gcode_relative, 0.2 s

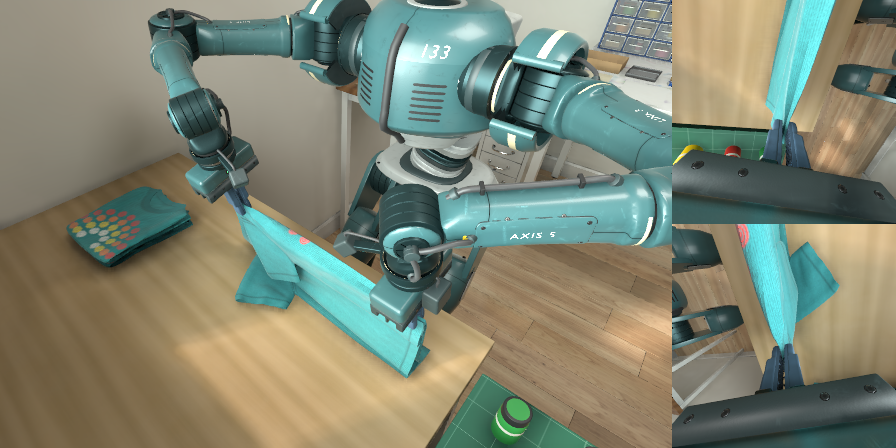R 390 -143 928, -25 -1 -97, 97 2 -25, 4. L 388 234 928, -25 0 -97, -97 -1 25, 7. Base. Camera 724 386 1390, -57 -51 -64, -66 75 0

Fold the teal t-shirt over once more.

T1 G91 G1 X12.4 Y-0.7 Z-10.8 A-0.2 B2.6 C0.0 S1.4
T2 G91 G1 X12.7 Y0.1 Z-11.4 A-0.3 B2.9 C0.0 S2.0
